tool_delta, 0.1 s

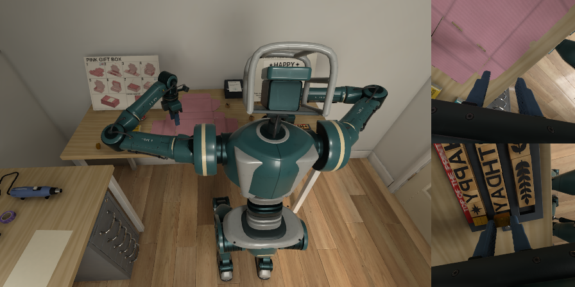R 336 747 813, -1 100 0, 4 0 -100, 24. L -198 659 783, -1 100 -1, 53 0 -85, 42. Base. Camera 801, -1 72 69, 100 1 0

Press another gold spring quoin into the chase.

R501500503500500500494 L500500500 B500500500
